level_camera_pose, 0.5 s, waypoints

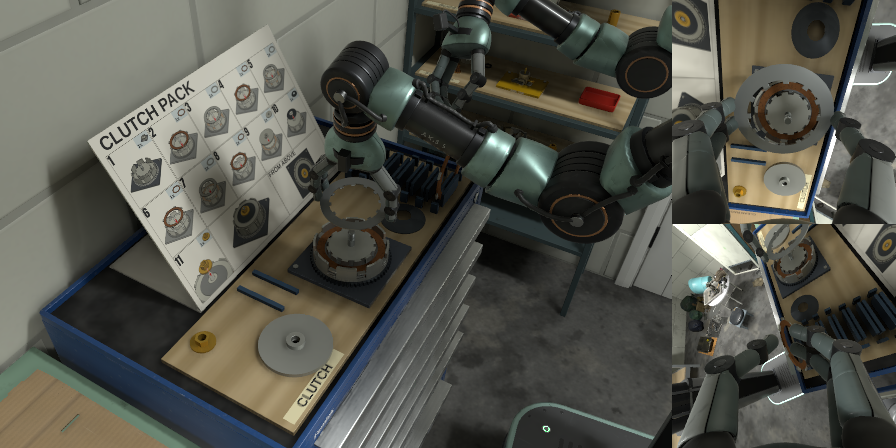R 200 576 952, -25 68 -69, -63 43 65, 12, tips 0 -15 145, 12 14 147, -12 14 146. L 33 636 764, 3 99 15, 89 4 -45, 103, tips 0 61 146, 12 -59 147, -12 -59 147. Base. Camera 757, 0 67 74, 100 -1 0
R550644488475568431437543565012t500500500i500500500m500500500 L508659441503599515589504455103t500500500i500500500m500500500 B500500500

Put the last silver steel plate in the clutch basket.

R560656491464570439414502552012t500501500 L507669436502600500586499449088t500489501i500508501m500509501
